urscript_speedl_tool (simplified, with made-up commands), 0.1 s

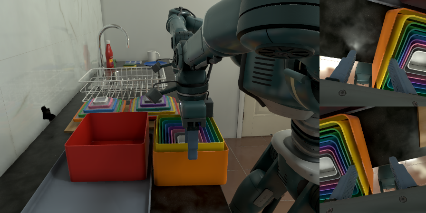R 66 290 795, -1 100 -1, 0 1 100, 59. L 63 291 543, 0 100 2, 1 -2 100, 59. Base. Camera 415, -1 33 94, 100 3 0

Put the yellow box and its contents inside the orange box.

right: speedl(in_tool([0.000, -0.001, 0.059, 0.00, 0.00, 0.00]), a=5)
right: rq_move(121)
left: speedl(in_tool([0.006, 0.000, 0.068, 0.00, 0.00, 0.00]), a=5)
left: rq_move(122)
set_base([0.000, 0.000, 0.00])
